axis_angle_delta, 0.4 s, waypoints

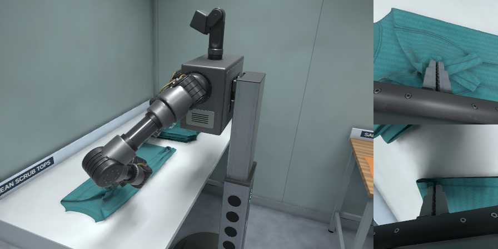R 522 -212 831, 47 -1 -88, -88 0 -47, 3. L 430 292 847, 72 0 -70, 0 -100 0, 4. Base. Camera -267 1149 1598, 33 -86 -39, -93 -37 3

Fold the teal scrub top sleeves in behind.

right position: 0.0 0.0 0.0; gripper: 3.0
left position: -0.1 0.0 0.0; gripper: 3.0
base: 0.0 0.0 0.0
